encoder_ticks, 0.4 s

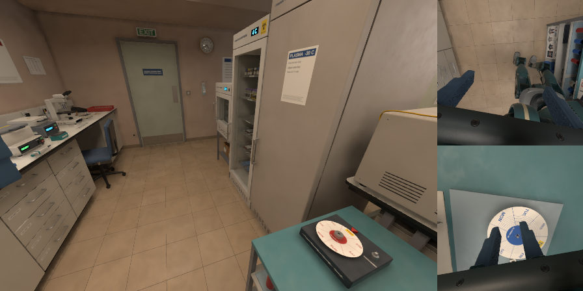R joints 52 105 -90 86 104 -54 -61, 225 -649 122, 1 0 -100, 62 -78 1, 31. L joints 170 62 -120 113 -41 115 -127, 260 290 553, 0 0 -100, 0 -100 0, 110. Torso joints 486. Base. Camera 122 -1 648, 91 -1 -41, -1 -100 0
2645,3243,1027,3032,3229,1431,1351,31,3978,2748,683,3331,1587,3359,601,110,486,0,0,2048

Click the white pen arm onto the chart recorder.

2664,3283,852,2922,3404,1523,1091,31,3978,2748,683,3331,1587,3359,601,110,486,0,0,2048
